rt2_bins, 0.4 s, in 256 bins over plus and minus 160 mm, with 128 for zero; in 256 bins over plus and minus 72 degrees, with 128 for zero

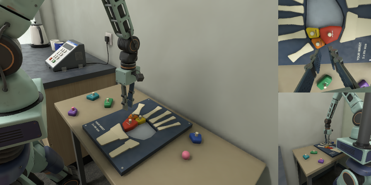R 426 74 102, 1 0 -100, -90 -44 -1, 24. Base. Camera 152 -527 516, 43 77 -47, 89 -46 5

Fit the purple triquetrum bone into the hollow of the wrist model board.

0 67 175 129 127 128 160 211 128 128 128
